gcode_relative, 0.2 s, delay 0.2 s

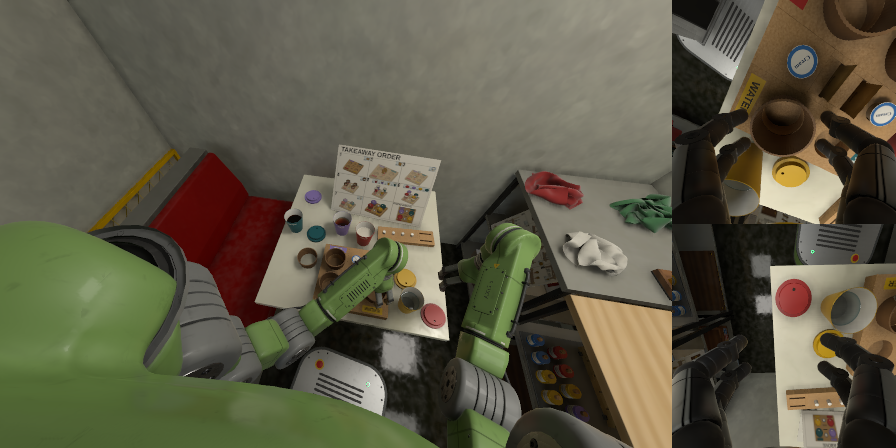R 454 -255 175, 0 0 -100, -16 99 0, 81, tips 19 -49 146, 18 49 146, -18 49 147, -18 -49 147. L 395 -18 85, 0 0 -100, 79 61 0, 80, tips 19 48 147, 18 -48 147, -18 -48 146, -18 48 147. Base. Camera 101 23 848, 54 19 -82, 33 -95 0

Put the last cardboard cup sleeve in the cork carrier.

T1 G91 G1 X0.0 Y0.0 Z0.0 A0.0 B0.0 C0.0 S81.5
T2 G91 G1 X9.4 Y48.2 Z2.9 A0.0 B0.0 C0.0 S85.1
